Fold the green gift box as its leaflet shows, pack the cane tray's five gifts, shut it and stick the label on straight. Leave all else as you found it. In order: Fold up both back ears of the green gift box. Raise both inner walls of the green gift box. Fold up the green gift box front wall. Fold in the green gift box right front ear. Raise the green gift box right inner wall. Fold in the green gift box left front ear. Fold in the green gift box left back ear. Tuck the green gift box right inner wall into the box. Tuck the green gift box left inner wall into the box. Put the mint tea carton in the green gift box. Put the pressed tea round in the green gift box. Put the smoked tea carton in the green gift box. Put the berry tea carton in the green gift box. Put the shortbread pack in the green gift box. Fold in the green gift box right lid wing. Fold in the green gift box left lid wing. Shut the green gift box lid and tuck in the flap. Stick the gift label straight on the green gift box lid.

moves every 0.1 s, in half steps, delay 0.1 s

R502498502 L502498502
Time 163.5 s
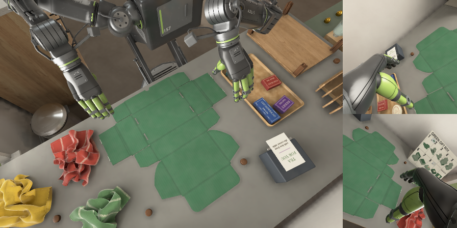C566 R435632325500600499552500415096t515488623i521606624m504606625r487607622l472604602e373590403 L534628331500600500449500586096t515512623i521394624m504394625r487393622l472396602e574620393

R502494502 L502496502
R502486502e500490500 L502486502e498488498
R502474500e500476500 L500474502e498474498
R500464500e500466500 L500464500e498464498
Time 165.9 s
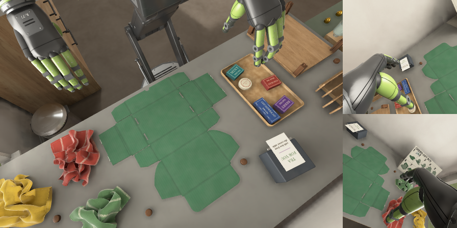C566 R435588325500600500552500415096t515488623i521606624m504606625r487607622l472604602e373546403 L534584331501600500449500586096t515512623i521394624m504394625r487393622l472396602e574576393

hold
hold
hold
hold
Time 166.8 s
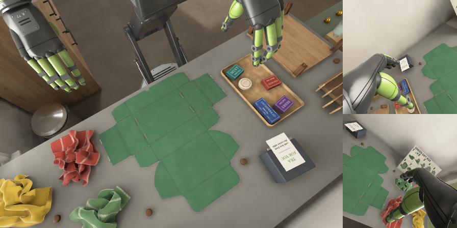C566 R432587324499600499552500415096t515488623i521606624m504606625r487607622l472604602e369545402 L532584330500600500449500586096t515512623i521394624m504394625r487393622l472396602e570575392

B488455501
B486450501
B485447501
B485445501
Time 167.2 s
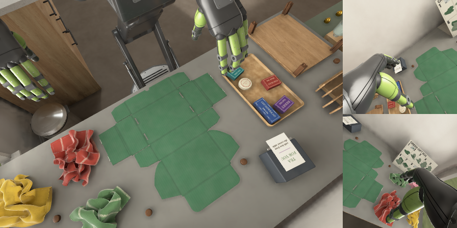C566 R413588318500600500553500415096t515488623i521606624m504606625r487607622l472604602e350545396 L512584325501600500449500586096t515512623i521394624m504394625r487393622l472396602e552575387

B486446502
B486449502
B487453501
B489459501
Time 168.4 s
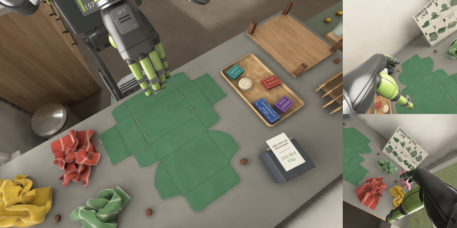C566 R375587307500600500553500415096t515488623i521606624m504606625r487607622l472604602e312545384 L475584314500600500448500585096t515512623i521394624m504394625r487393622l472396602e514575376

E572497
E599496
E609496
E599496
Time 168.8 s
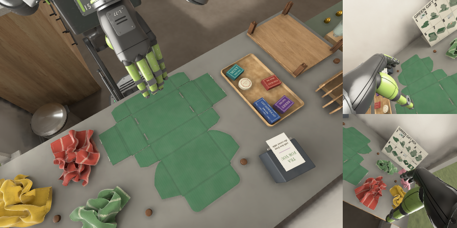C566 R374588306500600500553500415096t515488623i521606624m504606625r487607622l472604602e311545384 L473584314501600500448500586096t515512623i521394624m504394625r487393622l472396602e513575376

E571497
hold
hold
hold
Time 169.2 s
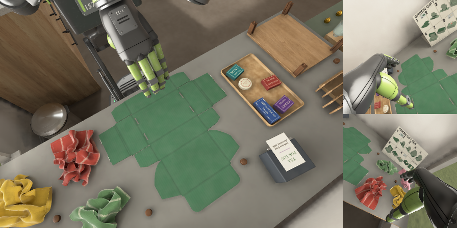C566 R374588306500600500553500415096t515488623i521606624m504606625r487607622l472604602e311545384 L474584314500600500448500585096t515512623i521394624m504394625r487393622l472396602e513575376

hold
hold
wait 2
Lm500502500
Li498500500m500519499r500511501l500502501
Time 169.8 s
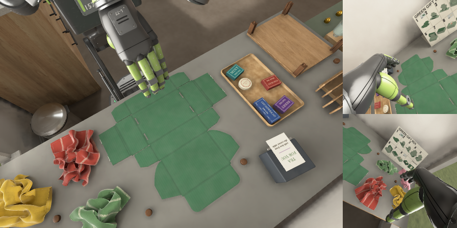C566 R374588306500600500553500415096t515488623i521606624m504606625r487607622l472604602e311545384 L474584314501600500448500585096t515512623i521394624m504394625r487393622l472396602e513575376

Li496500500m500544485r500542494l502524507
Li495500500m502555462r502563467l506554496
Lm502541456r503551448l507561468
Li498500500m502518469l505539455
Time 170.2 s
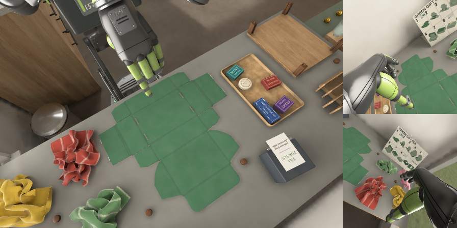C566 R374588306500600500553500415096t515488623i521606624m504606625r487607622l472604602e311545384 L474584314501600500448500585076t515512623i517395624m505447600r488449603l476437606e513575376

Ll501511465
Lm500501494l500499484
Lm500500495r500500495l500499493
Rm500498500
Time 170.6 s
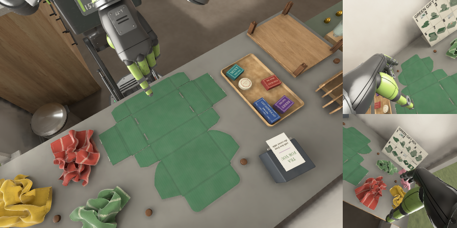C566 R374588306500600500553500415096t515488623i521606624m504606625r487607622l472604602e311545384 L474584314501600500448500585072t515512623i516395624m506456577r490460570l478461562e513575376

Ri498500500m500481499r500489501l500498501
Ri496500500m500456485r500458494l502476507
Ri495500500m502445462r502437467l506446496
Rm502459456r503449447l507439468
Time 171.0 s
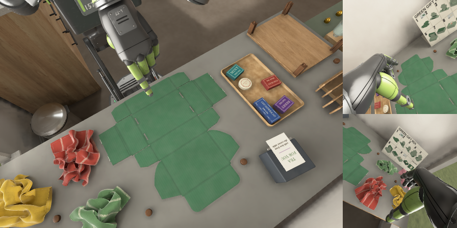C566 R374588306500600500553500415080t515488623i517606624m504562609r488563614l474577609e311545384 L474584314501600500448500585072t515512623i516395624m506456574r490460566l478461559e513575376

Ri498500500m502482469r502476456l505461455
Rl501489465
Rm500499494r500500496l500501483
Rt500501500i500499500m500500495r500501495 Lt500499500i500501500
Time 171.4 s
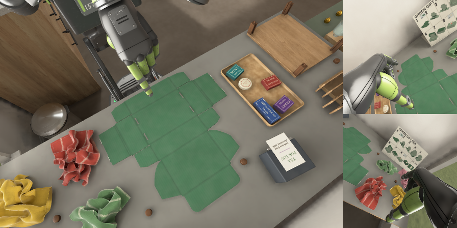C566 R374588306500600500553500415072t515488623i516605624m506544578r490539570l478539563e311545384 L474584314501600500448500585072t515512623i516395624m506456574r490460566l478461559e513575376

R524516496500488500500t500512501i500489501r500501496l501500497 L517516506498512499500t500488501i500511501e528506515
R556542486499470497500t500514501i500488501 L544544513497530501500t500488501i500512501e573516546
R582560478499460497500t500514499i499485495 L565566517496542502500t500487499i500515495e597536571
R590566477499456497500t500511493i500486488 L571576519496546502500t500489493i500514487e587558576
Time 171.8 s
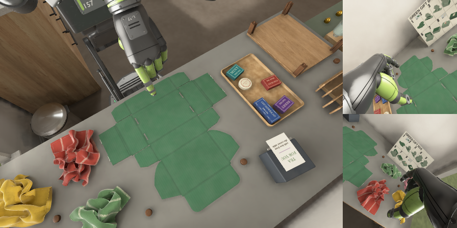C566 R381594304501600500565499424054t515500624i516594625m506544574r490540566l479539560e311546377 L479590315501600499461501592055t515501624i516406625m506456574r490460566l478461559e520577380

R588564477498456496500t501513485i501487483 L568572519496546502500t500487486i500514483e572566574
R583562477499456494500t501510484i500496492 L564568522496546502500t501489484i500504492e555574570
R571552481499462494500t500504491i500497494 L554558520497538501500t500495491i500503495
R546538487498474496500t499501498i500499500e519626425 L539542513497526501500t499498498i500501500
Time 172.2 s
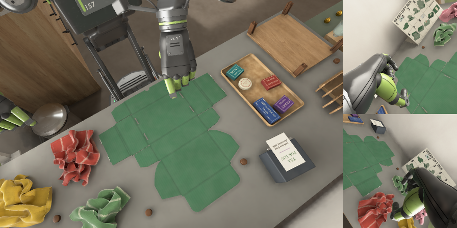C566 R400608298504600500586497449032t517515609i516580610m506544574r490540566l479539560e313561353 L494606318498600497494503600032t516486610i516421610m506456574r490460566l478461559e537590396

R533526492499482497500t499506500i501493498m500500498r500500498l500500498e525642438 L530526509497520501500t500494500i501507498m500500498r500499498l501500499
R536524495499482497500t500503499i500498499m500500499r500500499l500500499e540622445 L526526512497520501500t500497499i500502500m500500499r500500499l501500500
R539526494498482499500t501508498i501494498m500500498r500500497l500500498e546588453 L529530511497518501500t501493497i501506498m500500498r500500498l500500498
R551536490498474499500t501498498i500503499m500500501r500500501l500500501e560592453 L541542514499526502500t500502498i500497499m500500501r500500501l500500501
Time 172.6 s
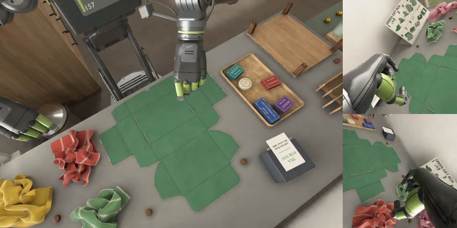C566 R409615295506600500593495464025t516519608i516574608m506544573r490540565l479539558e321592336 L500614320497600495512506599025t516481608i516426608m506456573r490460565l479461559e542599406

R570552483499464497500t500497499 L556556516497538501500
R583562477499458497500 L565568517497544501500
R588564477498456496500 L568572519497546501500
R585562481498456496500 L565570520494546501500
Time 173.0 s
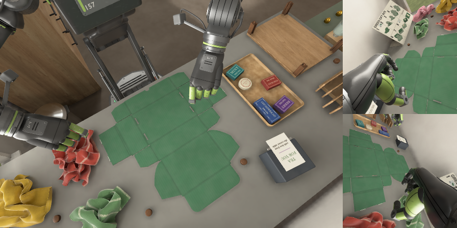C566 R424626291507600502599493489029t516517607i516577607m506544574r490540566l478539559e335608328 L512626322495600495537507593029t516483607i516423608m506456574r490460566l479461560e544604414

R584562479498456496500 L563568521494546501500
R582562478499456494500 L564570522496546500500
R583562477499456494500 L564570519497546501500
R580566477496456495500 L558574517497546501500
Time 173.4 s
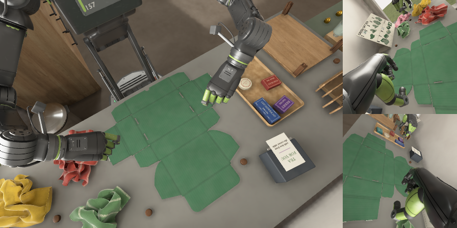C566 R442640286509599505597490522029t516516607i516578607m506544574r490540566l478539560e357618320 L526641326492599494566510575029t516484607i516423608m506456574r490460566l479461560e544610419

R577570480496456495500 L550578515494542501500
R561580486498466496500 L531584510496530500500
R541592495498482499500 L516590505
R521594501 L501584503
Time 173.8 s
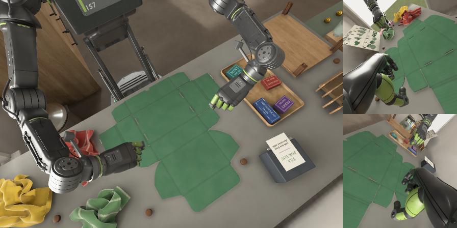C566 R458657281510599507587488548029t516516607i516578607m506544574r490540566l478539560e381619317 L535659328489599493582513555029t516484607i516423608m506456574r490460566l479461560e540614413

R507586504498500499500 L494574501501500498500
R501556503 L493546500
R499522502 L497518501
hold
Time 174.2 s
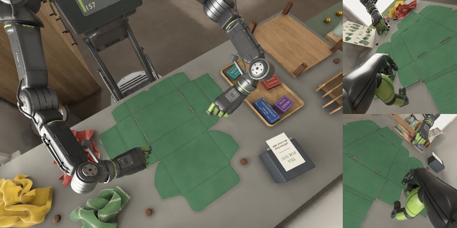C566 R460672281511599506586488549029t516516607i516578607m506544574r490540566l478539560e387624320 L535672328489599494583512555029t516484607i516423608m506456574r490460566l479461560e536619411

hold
hold
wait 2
R498496503 L498494503
R498494503
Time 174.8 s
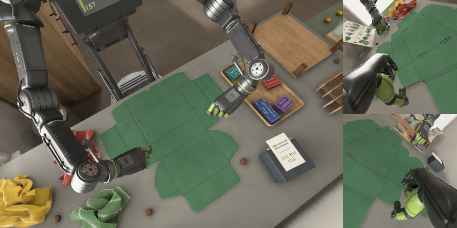C566 R460672282511599506586488549029t516516607i516578607m506544574r490540566l478539560e387624320 L535672328490599494583512555029t516484607i516423608m506456574r490460566l479461560e536620411

hold
hold
R497520501 L497520501
R497542501 L497542498
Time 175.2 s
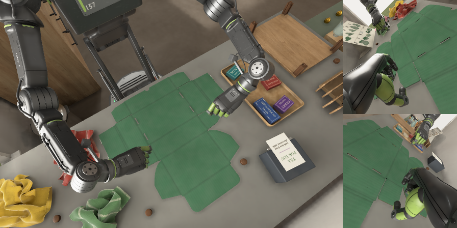C566 R460672282511599506586488549029t516516607i516578607m506544574r490540566l478539560e387624320 L535672328490599494583512555029t516484607i516423608m506456574r490460566l479461560e536619411

R497552501 L497552498
R497548498 L497548498
R498538499 L497538501
R497526501 L497526501
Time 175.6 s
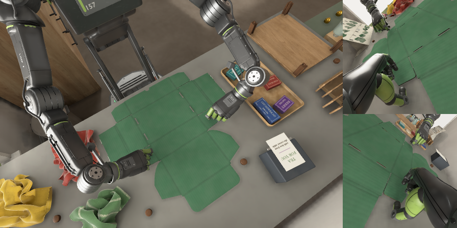C566 R460682281511599507586488549029t516516607i516578607m506544574r490540566l478539560e390626321 L535682327489599494583512555029t516484607i516423608m506456574r490460566l479461560e532622407

R496516502 L497516501
R498516503
R499516502
Rt501498501
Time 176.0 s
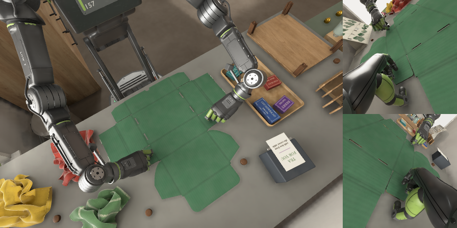C566 R459684281511599505586488549028t516517606i516578607m506544574r490540566l478539560e393625322 L535684327490599493583512555029t516483607i516423608m506456574r490460566l479461560e531622405

R500514504t500498501 L497514501t500501501
R505508508 L489506498
R510502511 L484500495
R513502513t499499500 L483500494t499501500
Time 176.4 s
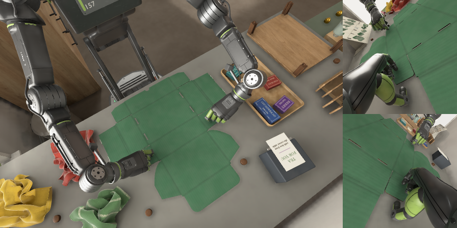C566 R460684281510599505587489549030t517516607i516578607m506544574r490540566l478539560e392625322 L534684326491599494583511555030t517484607i516423608m506456574r490460566l479461560e531622405

R513502513 L484500495
R509502513501500498500 L485500498
R509502513 L485500498
Rt500501500 L489500498
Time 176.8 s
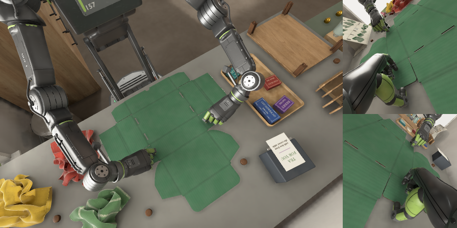C566 R463684282510599505587488549031t516515607i516578607m506544574r490540566l478539560e393626322 L532684325490599494583512555030t515485607i516423608m506456574r490460566l479461560e530623405

Lt500499500
hold
Rt501502499
R505502508t501503499 L493500500t501498499
R505496508 L491494499t501497499
R505488508 L491486499e506494502
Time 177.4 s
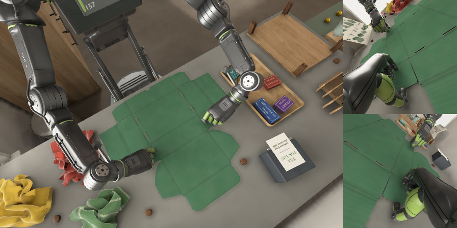C566 R463684282510599505587489549031t515515607i516578607m506544574r490540566l478539560e393626322 L531684324490599494583512555031t515486607i516423608m506456574r490460566l479461560e530623405

R505482508 L489480498e508492503
R505476508t500504498 L489474498t500496498e506492502
R508470510 L486470496t499496498
R511464512 L483466494
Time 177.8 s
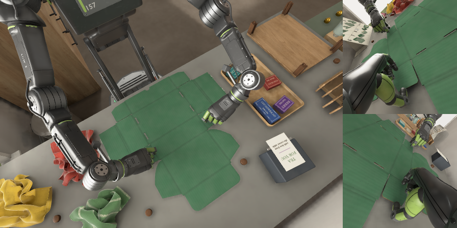C566 R463681283510599506587488548031t517515608i516578607m506544574r490540566l478539560e391626322 L531681325490599494583512555031t517485608i516423608m506456574r490460566l479461560e532622407

R518464513t499504498e500490493 L479464489t499496498
R519468514 L477466488t499495498
R518480513 L480480490
L485494493t498495498
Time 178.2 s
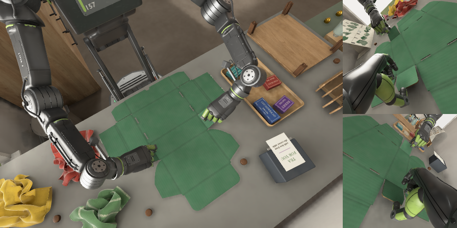C566 R465674284510599505587488548029t516517607i516578607m506544574r490540566l478539560e390625321 L528674323490599494583512555029t516483607i516423608m506456574r490460566l479461560e533620407

Lt499500500
Rt500498500 Lt500503501
Rt500497501
hold
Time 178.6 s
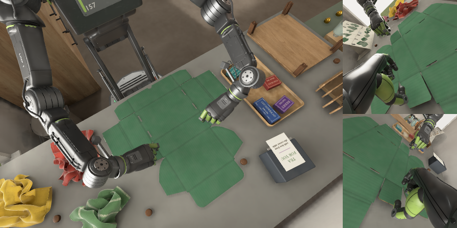C566 R466674285511599506587488549027t516519606i516578607m506544574r490540566l478539560e390625321 L527674322490599494583512555027t515482606i516423608m506456574r490460566l479461560e533620407

R496496502 L498496503
hold
R498498503
hold
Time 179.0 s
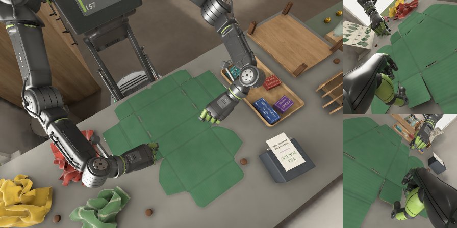C566 R466674285511599506586488549029t516516607i516578607m506544574r490540566l478539560e390625321 L527674323490599494583512555029t516484607i516423608m506456574r490460566l479461560e533621407

hold
hold
B496501500
B485506500
B474510500
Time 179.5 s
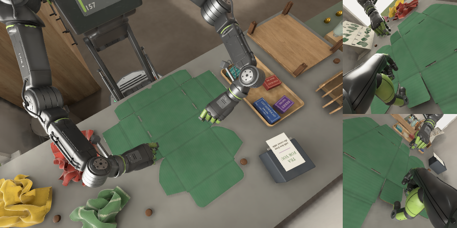C566 R466674286511599506587488549029t516516607i516578607m506544574r490540566l478539560e389625321 L527674323490599494583512555029t516484607i516423608m506456574r490460566l479461560e533621408

B470511500
B477508501
hold
hold
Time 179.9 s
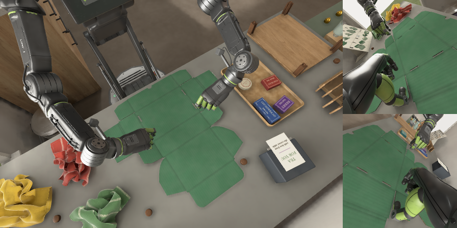C566 R463672299511599505586488549029t516516607i516578607m506544574r490540566l478539560e387625333 L525673337490599493583512555029t516484607i516423608m506456574r490460566l479461560e531621420

hold
hold
L497494508
hold
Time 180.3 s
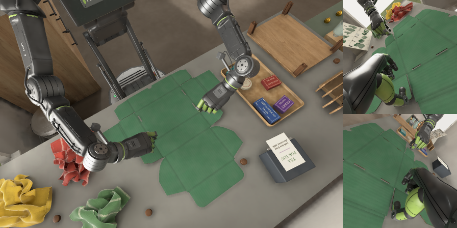C566 R464675296511599506586488549029t516516607i516578607m506544574r490540566l478539560e388625333 L525675334489599494583512555029t516484607i516423608m506456574r490460566l479461560e531620419

hold
hold
hold
hold
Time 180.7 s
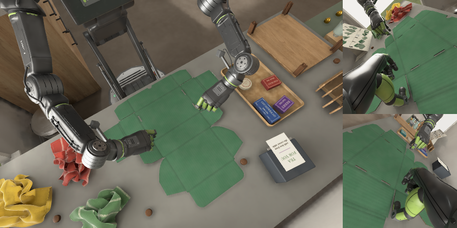C566 R464674297511599506586488549029t516516607i516578607m506544574r490540566l478539560e387625333 L525674335490599494583512555029t516484607i516423608m506456574r490460566l479461560e531621420

R508484510 L486484496
R520472517 L476472489
R529470521 L470470484
R533476523 L467476481
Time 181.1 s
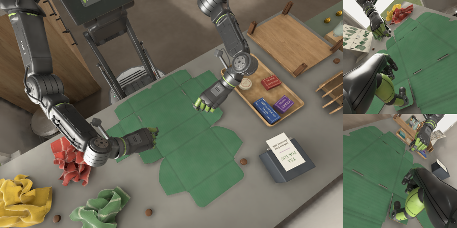C566 R467671299511599506586488549029t516516607i516578607m506544574r490540566l478539560e388625333 L522671333490599494583512555029t516484607i516423608m506456574r490460566l479461560e531620419

R533482523 L465482480
R534488524501500498500t501505499i501495500 L463488479499500502500t501495500i500505500
R538496526506500487500t500503500i500497500 L460498477493500512500t500497499i500503499
R538508526511500479500t501508499i501492498m500500497r500500497l501500498 L459510479485500519500t501492498i501508498m500500497r500500497l500500498
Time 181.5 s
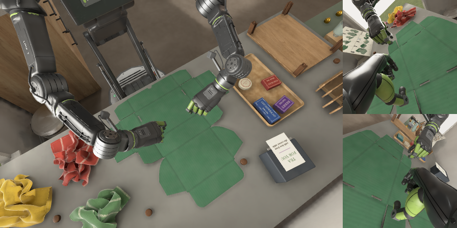C566 R474668304512599507586486549026t516518606i517575608m506544574r490540566l478539560e391625333 L514668328488599493583514555026t516482607i516425608m506456574r490460566l479461560e529620416

R534526524514500474500t500504500i500495500m500500501r500501500l501500500 L462526481482500524500t501497500i501505500m500500501r499500500l500501500
R528538520513500475500t501508500i500496501m500500501r500500501 L469536485483500523500t501492500m500500501l500500501
R518540516511502479500t501506500i500496501l500500501 L478542491487500520500t501494501i500504502r500500501l500500501
R511536512511502483500i501495500 L484538495489500517500t500496500i500504500
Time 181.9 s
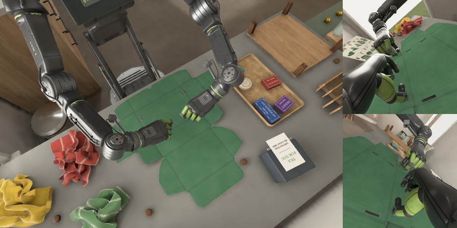C566 R482674308529594516582466547016t517525606i517570608m506544574r490540566l479539559e396629337 L506674324472594482579534552016t517475606i517431607m506456574r490460566l479461560e523626414

R505522508506500490500t500499499i501495498m500500499r500500499 L491522499492500509500t501500500i500504500
Rt500499500i500498500m501500500r500500499 Lt501500500
Rt500499500i500498500m501500500 Lt500502500
Rt500508497i501492497m500500498r500501498l500500498 Lt500495498i501507497m500500498r500500498l501500498
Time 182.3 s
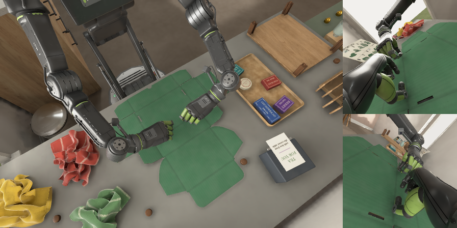C566 R484678309535591520580459545012t517527606i518565607m507544574r490540566l479539559e399631340 L505678323466591478576541550012t518472606i517434608m506456574r490460566l478461560e519628412

R496490500t500502500i500500501m499500501r500500501l501500500 L501490503t500499500i500501500m501500500r500500501l501500500
R489454495495500508500t500498501i499504501r500500501l500500501 L507454507505500492500t500501501i500497501m500500501r500500501
R475416494490500515500t500494502i499508502 L516416520510500485500t499505501i499493501r500500501l500500501e549472531
R456406496489500517500t498488502i498514500 L525404539511498483500t497512502i498487500
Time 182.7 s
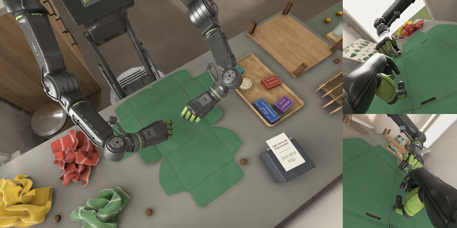C566 R482672308532593518581464546010t517529606i517565608m506544574r490540566l479539560e397631339 L506672323470593480578536551011t518472607i518435608m506456574r490460566l479461560e521627414

R434422499492500516500t498490501 L531420560511498486500
R416452499494500513500t498491501e425488481 L538450574509500489500t499508500i499492500
R401476496496500510500t500496500 L544476587508502491500
R395494498496498510500 L547494594507502493500
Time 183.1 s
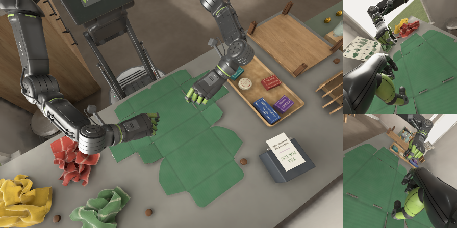C566 R466658308521597511585476547028t515517608i516577608m506544575r490540566l478539560e382628334 L514658337480597487581524554028t515483608i516423608m506456575r490460566l479461560e534622426

R397498499495500508500 L547498594505500492500
R396510503497504508500 L543510596504496493500e527488588
R396522508497508508500 L538522597506492494500
R400536512498512506500 L533536594506488494500
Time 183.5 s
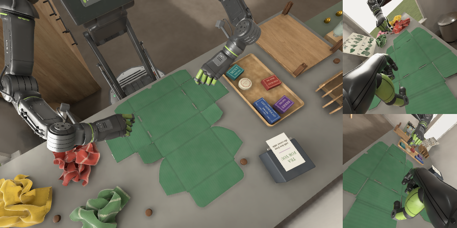C566 R444660308515598508587483546029t516516607i516578607m506544575r490540566l478539560e363628336 L525660358486599490581517556029t516484607i516422608m506456575r490460566l479461560e541620445

R408542515498514506500 L527542588505486496500
R418542514497512505500 L523542580504488498500
R433534512498510503500 L517534567502490497500
R460520508501506503500 L510520540502494497500
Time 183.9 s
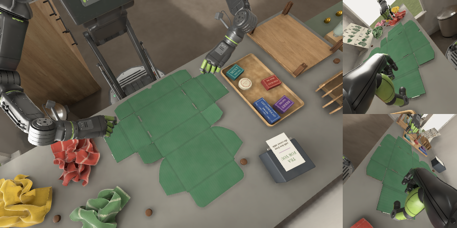C566 R423669311512599504592487537029t516516607i516578607m506544575r490540566l478539560e340627346 L531670377490599492575513565029t516484607i516422608m506456575r490460566l479461560e543618468

hold
hold
hold
L499498502
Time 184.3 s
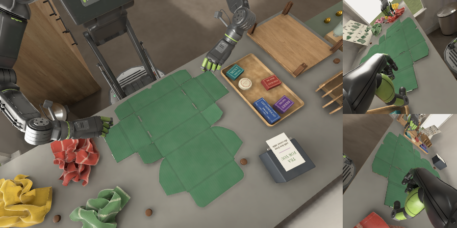C566 R421670311511599505592488536029t516516607i516578607m506544575r490540566l478539560e339627346 L532671379491599492574512566029t516484607i516422608m506456575r490460566l479461560e543617469

hold
R516496486 L503496481500498500500
R547492459 L512492439
R573488440 L520488409500498500500
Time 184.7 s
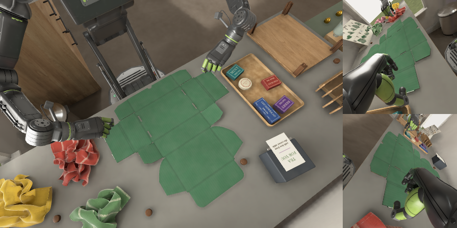C566 R424670309511599505592488537029t516516607i516578607m506544575r490540566l478539560e341627345 L532670376491599492574512566029t516484607i516422608m506456575r490460566l479461560e543618468

R580488433 L521486400500496500500
R581488435498502499500 L518488400500496500500
R580490441 L514492403e485494393
R581500447497502501500 L509502404498496499500e478490392
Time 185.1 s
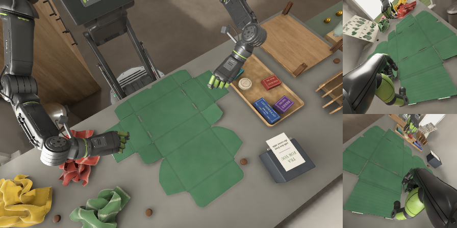C566 R443668293512599505592487536029t516516607i516578607m506544575r490540566l478539560e367627334 L537668351490599493573512568029t516484607i516422608m506456575r490460566l479461560e540621440

R587514453 L503516405
R580530463498502499500 L498532416
R566544473498504499500 L496544431498498499500
R542550486 L494550456
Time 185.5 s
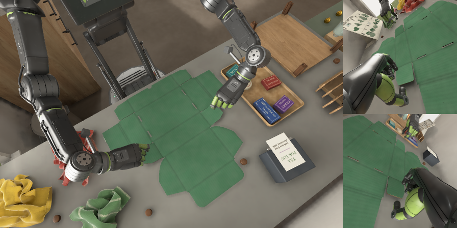C566 R459673284512599505593487535029t516516607i516578607m506544575r490540566l478539560e386622331 L537673334490599492571512569029t516484607i516422608m506456575r490460566l479461560e534619423

R518548497 L492548483
R507536504 L492534497
R508516510 L489516498
R513500513 L485500493
